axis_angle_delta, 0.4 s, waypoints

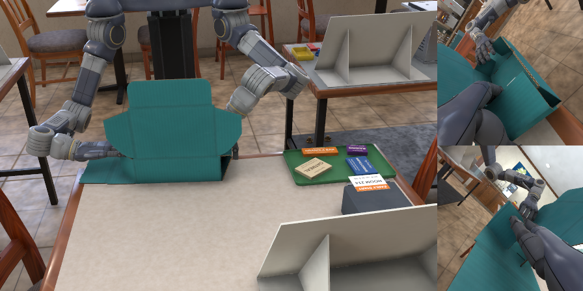R 513 -157 749, 14 55 -83, 0 83 55, 30, tips 56 104 74, 28 144 97, 4 153 102, -17 145 97, -40 124 84. L 549 105 797, 18 -2 -98, 12 99 0, 65, tips 16 5 124, 21 -81 125, 4 -69 126, -13 -87 121, -28 -87 108. Base. Camera 1588 30 1428, -86 7 -50, 10 99 -4

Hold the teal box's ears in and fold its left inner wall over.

right position: -0.1 0.1 -0.7; rotation: -0.71 0.70 0.07 1.5; gripper: 3.1; thumb: 0.0 0.0 0.0; index: 0.0 0.1 -0.2; little: -0.1 -0.6 0.6
left position: 0.2 0.5 -0.7; rotation: 0.97 -0.09 0.24 6.5; gripper: 5.8; thumb: -0.1 -0.3 0.1; index: 0.0 0.0 0.1; middle: 0.0 0.9 0.0; ring: 0.0 0.0 0.0; little: 0.0 0.5 0.1
base: 0.0 0.0 0.0
